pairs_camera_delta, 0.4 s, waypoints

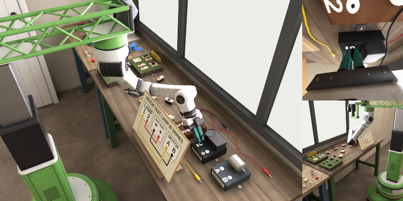R 239 189 1302, 37 92 16, 80 -40 44, 12. Base. Camera 1060, -3 -77 -64

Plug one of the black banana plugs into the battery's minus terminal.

position x=+0 y=+15 z=+11 rotation rx=+0.1 ry=-0.1 rz=+0.2 grip=-12
